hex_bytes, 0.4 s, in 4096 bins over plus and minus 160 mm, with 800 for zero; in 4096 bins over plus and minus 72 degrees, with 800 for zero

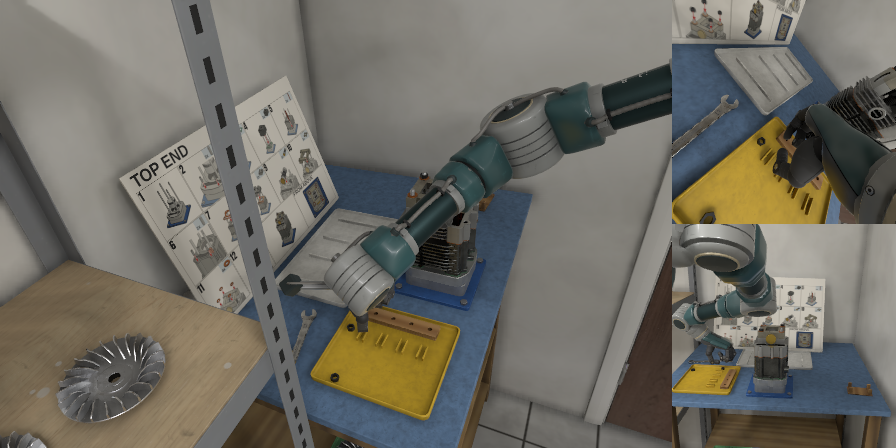R -12 607 589, 2 100 6, 11 -6 99, 6, tips 17 32 106, 18 63 108, 7 43 75, -10 40 66, -22 39 59. Base. Camera 1443, -6 57 82, 99 10 0

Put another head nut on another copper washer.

80D7FB838801805811EFE800800800800800800800800800800800800800800800800800800
